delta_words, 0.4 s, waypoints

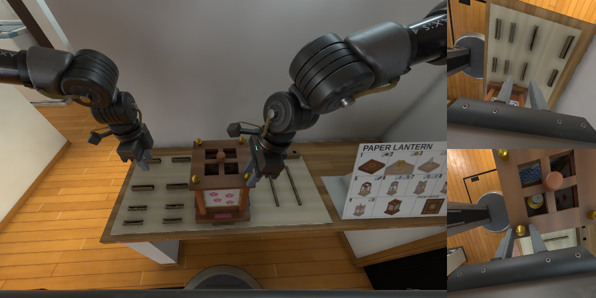R 69 379 246, -24 97 -2, -5 0 100, 32. L -252 429 330, 0 100 1, -5 -1 100, 32. Base. Head 0 48. Camera 658, 0 74 67, 100 1 0

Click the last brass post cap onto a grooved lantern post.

R right 18 up 63 away 11 tipright 2 open 18 L right 0 B500500500
